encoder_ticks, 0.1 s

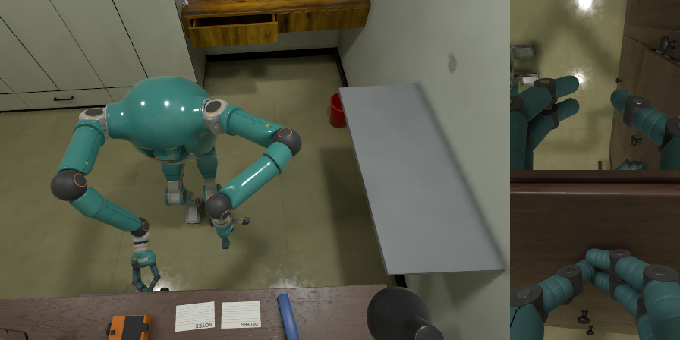R joints 140 27 -146 105 -164 60 66, 647 -71 716, 87 9 -49, 10 -99 0, 0, tips 0 -7 144, 12 0 142, -12 2 146. L joints 126 81 -83 105 -75 88 50, 516 248 876, 1 -1 -100, 100 -3 1, 28, tips 0 23 145, 12 -22 146, -12 -22 147. Torso joints 322. Base. Camera 858 371 1840, -53 -1 -85, 5 100 -5
3636,2353,382,3245,185,2727,2802,0,0,-7,144,12,0,142,-12,2,146,3479,2970,1100,3245,1194,3050,2616,28,0,23,145,12,-22,146,-12,-22,147,322,0,0,2048

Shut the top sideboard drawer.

3636,2353,383,3216,187,2709,2794,0,0,-6,144,12,4,145,-12,2,146,3478,2969,1099,3242,1194,3050,2614,28,0,23,145,12,-23,147,-12,-22,147,323,0,0,2048
